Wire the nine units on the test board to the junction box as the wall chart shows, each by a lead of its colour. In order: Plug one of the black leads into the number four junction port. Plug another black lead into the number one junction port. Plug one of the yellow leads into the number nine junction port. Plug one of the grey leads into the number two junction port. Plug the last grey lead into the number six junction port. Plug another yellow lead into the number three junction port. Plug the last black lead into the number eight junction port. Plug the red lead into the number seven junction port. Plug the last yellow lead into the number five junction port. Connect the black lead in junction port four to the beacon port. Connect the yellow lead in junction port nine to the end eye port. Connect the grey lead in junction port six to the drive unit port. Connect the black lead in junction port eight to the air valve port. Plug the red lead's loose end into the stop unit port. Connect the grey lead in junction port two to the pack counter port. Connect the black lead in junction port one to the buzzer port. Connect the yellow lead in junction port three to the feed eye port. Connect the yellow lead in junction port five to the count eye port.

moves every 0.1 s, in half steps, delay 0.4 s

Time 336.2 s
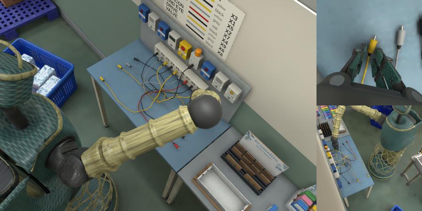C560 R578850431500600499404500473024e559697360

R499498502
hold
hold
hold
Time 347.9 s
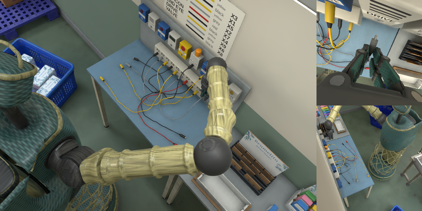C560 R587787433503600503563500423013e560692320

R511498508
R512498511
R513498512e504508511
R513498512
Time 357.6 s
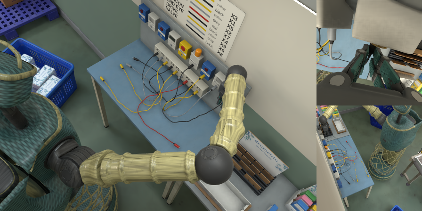C560 R607787422502600502563500423013e561696314

R495498496
R494498495
Re503508490
hold
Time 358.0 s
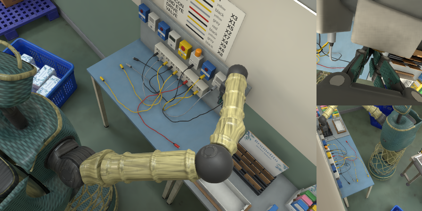C560 R608787423503600502563500423013e561696315

hold
R497498500499500502514
R499498502
R500498503
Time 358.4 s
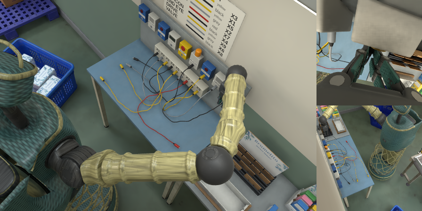C560 R608787423504600503563500422013e561696314

R500498500
R492490494
R481478486
R460462473
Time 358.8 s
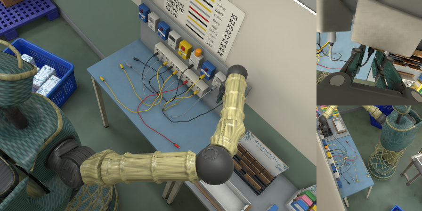C560 R608787423503600502563500422028e561697314

R440454460500502500509
R415468447500516500500e477492423
R395488440500532500500e475498416
R385500437499546502500e471494421
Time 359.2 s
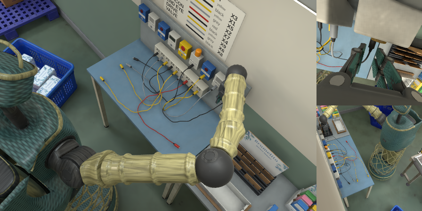C560 R605784421503600502563500423028e560696312

R384504438499554504500e468490429
R403510450499550504500e472490447
R426514462499542502500e481494466
R440518470498536503500e503534462
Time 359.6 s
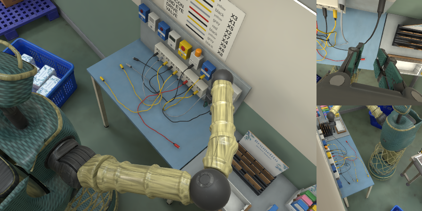C560 R585778409504600503549500413037e555694296

R440524470499538504500e525584454
R436556465500550503500e529596457
R432590464499564502500e525576474
R446616479499568502500e522548497
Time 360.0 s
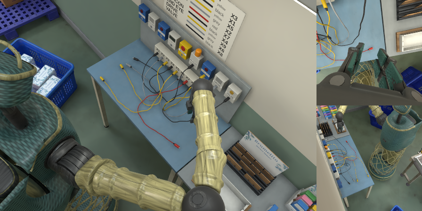C560 R566780399504600502516501401037e549692283

R468628493500564503500e522526521
R483628502500554503500e524516538
R493624502502544501500e527518545
R500614503502528501500e527518547
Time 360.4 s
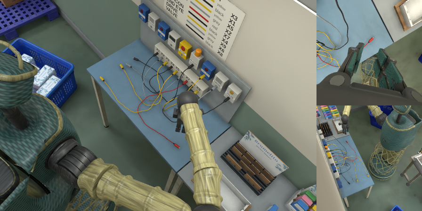C560 R552796391502600501475501403037e554710274

R499602504502514501500e527522545
R498574503
R498544503
R499520502
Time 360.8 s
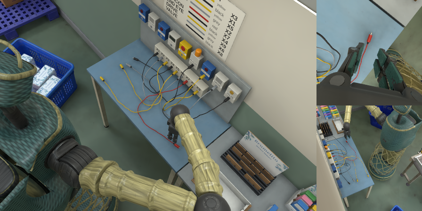C560 R549824391501600499440500420037e560714282

hold
hold
hold
R500508503500500500488
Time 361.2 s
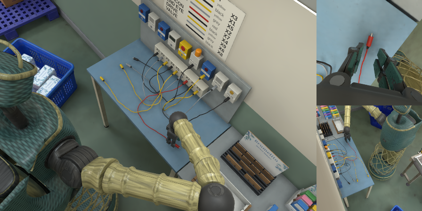C560 R548839391500600499437500422037e564717291

R502520504
R504536505500502500500e510510523
R505546506e513514530
R502540504e511512526
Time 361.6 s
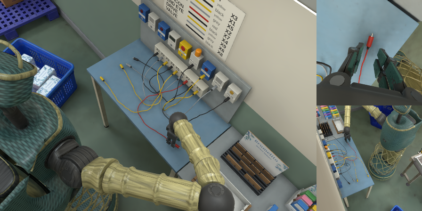C560 R549839392501600500437500422037e565717291

R499526502e506510515
hold
R497502500
hold
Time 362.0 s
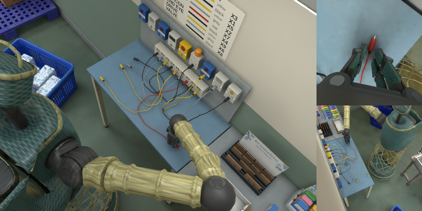C560 R550848393500600499437500423025e567719297

hold
R500500500500500500476
hold
hold
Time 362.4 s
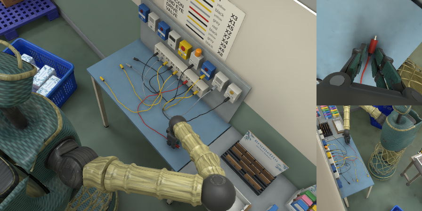C560 R550850393500600500437500423025e568720298

hold
hold
hold
R499488502
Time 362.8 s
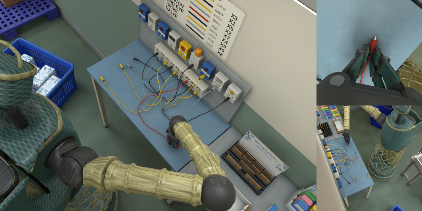C560 R550850393500600500437500423014e568720298

R499470502
R499442504e487486473
R500416510498498499500e484478468
R501394518498488499500e480462477
R503380527498476499500e478454483
R502372531498466499500e477454488
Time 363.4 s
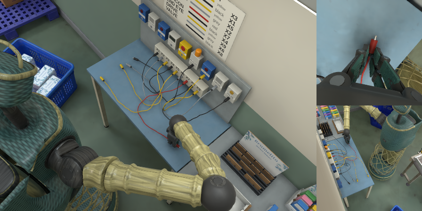C560 R550847393500600500437500423014e567719297

R503370532498458499500e478454493
R504372535498452499500e480454503
R501376543498448499500e483454512
R496386562498444499500e486446542
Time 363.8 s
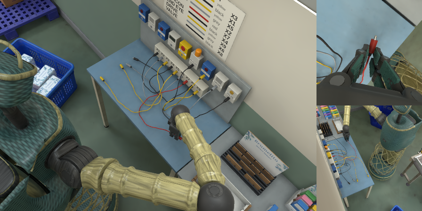C560 R550825397501600500444501417014e562712290

R494402585498442499500e491440573
R489432609498442499500e496442602
R485460624500442500500e499452622
R482482631500444500500e502466628
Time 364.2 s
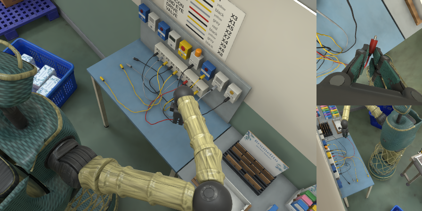C560 R551797404502600501476501403014e558702290

R481494633501448498500e502480631
R479500632503452500500e499490629
R479500632503456500500e494498625
R481504633503466500500e489504626
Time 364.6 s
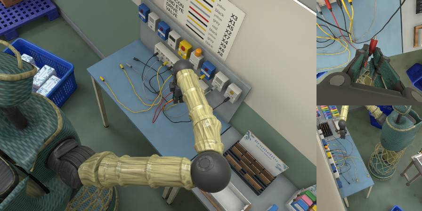C560 R549781426503600500520500402014e557690311

R486510629503476500500e486510622
R494520612503486500500e488516606
R503528590e490520584
R507526558e494518555
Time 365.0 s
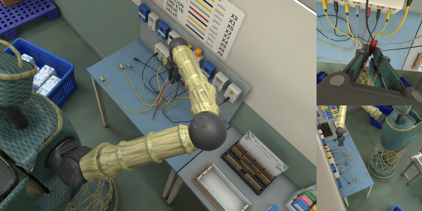C560 R546780455503600501554499416014e556686341

R506518532e497512530
R502508514e500506513
hold
R500500500
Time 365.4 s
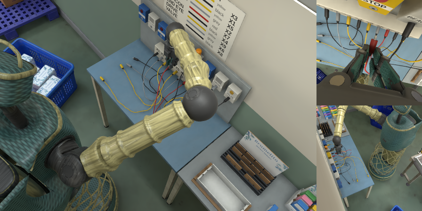C560 R544784480503600502564500423014e553689365

hold
hold
hold
hold
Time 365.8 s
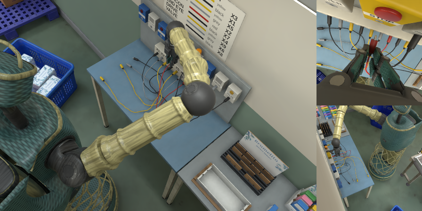C560 R545787484503600503564500423014e553691369

R500500500
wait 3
R506498509
R511496518
R514498521
R515500516
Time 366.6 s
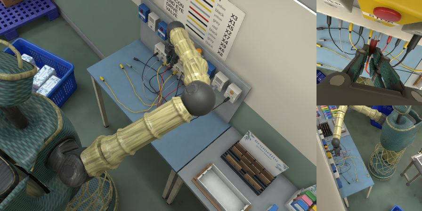C560 R546787484503600503564500423014e553691369

R513500512
R510498510
R512498511
R516498512e502510507
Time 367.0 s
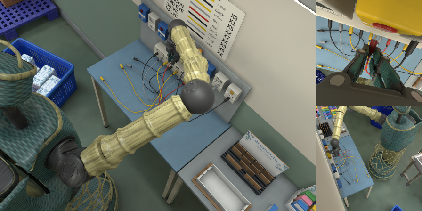C560 R548787487503600503564500423014e552692371

R514498511e504510505
R516498512
hold
R508500506
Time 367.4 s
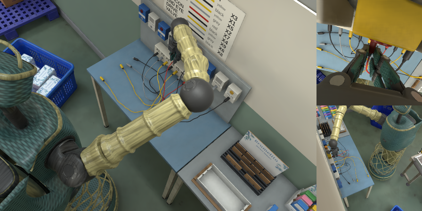C560 R550787489502600502564500423014e552693373

R502500501
R498500496
R496500495
hold
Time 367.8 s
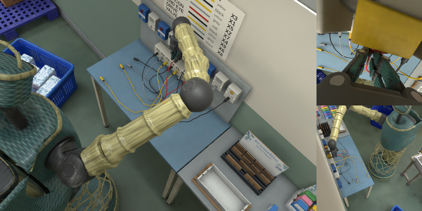C560 R552787491502600502564500423014e553695374

hold
hold
hold
hold
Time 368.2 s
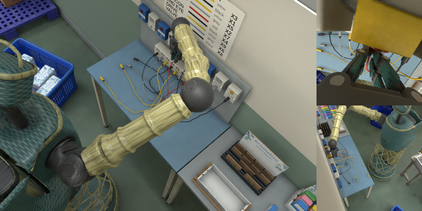C560 R552787490503600503564501423014e552694373

hold
R498498499500502500513
R503498500
hold
R498498499
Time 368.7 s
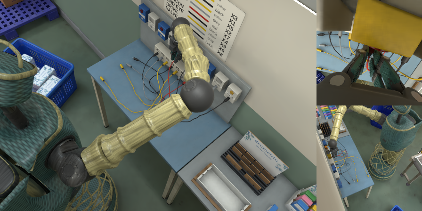C560 R552787490503600503564501423014e552694373

R492492494
R483480490
R464462481
R447454478498498499509e490472480
